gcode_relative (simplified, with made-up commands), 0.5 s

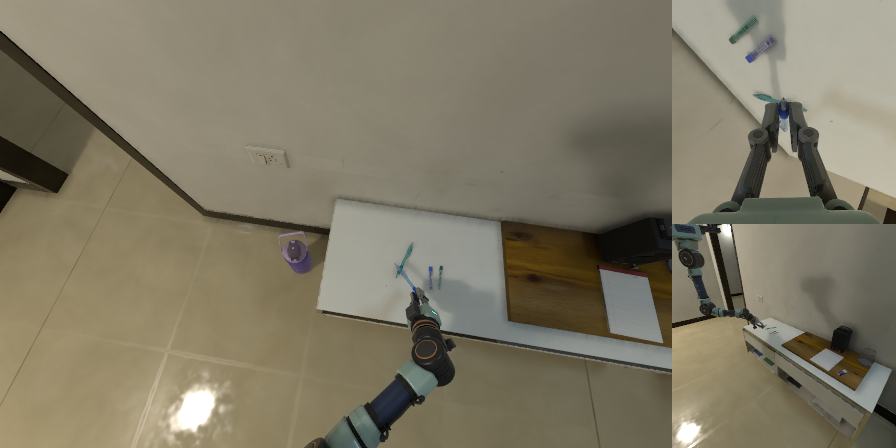R 373 -217 74, 68 -5 -74, -61 52 -59, 10. Base. Camera 255 9 865, 36 6 -93, 16 -99 0

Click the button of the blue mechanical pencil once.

G91 G1 X2.8 Y-0.4 Z27.2 A-33.4 B9.1 C33.7 S0.4
